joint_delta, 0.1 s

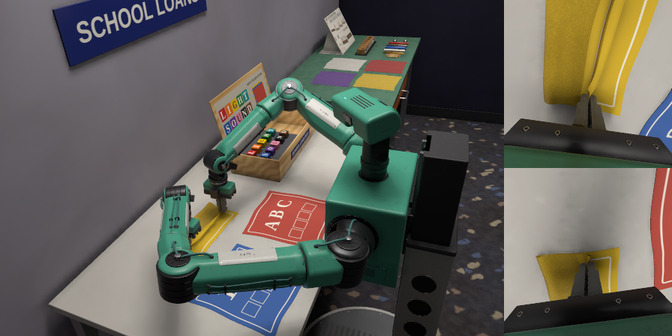R joints 117 18 -126 94 -63 64 -28, 600 -70 21, 0 0 -100, -100 2 0, 3. L joints 96 35 -98 95 94 -86 -32, 618 159 19, 0 0 -100, -100 1 0, 3. Torso joints 463. Base. Camera -70 1022 961, 37 -77 -52, -91 -40 -7

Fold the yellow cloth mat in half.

R500500500500500500501501 L500500500499501499499501 B500500500
